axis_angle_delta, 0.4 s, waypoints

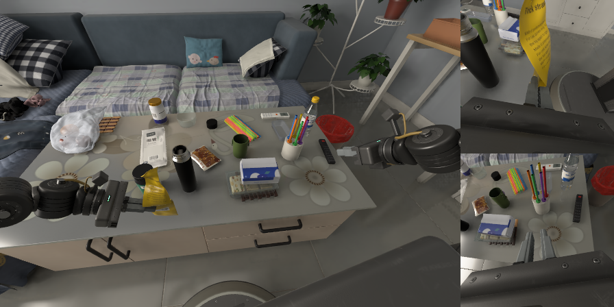R 405 -477 702, 71 5 -70, 8 -100 0, 14. L 440 115 619, -12 -87 -48, -98 17 -7, 2. Base. Camera 132 -25 1099, 66 -21 -72, -30 -96 0

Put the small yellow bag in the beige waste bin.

right position: -0.4 0.1 0.5; rotation: 0.43 -0.87 0.26 0.2
left position: -0.1 0.1 0.4; rotation: 0.18 0.92 0.33 0.1; gripper: 1.6
base: 0.0 0.0 0.1
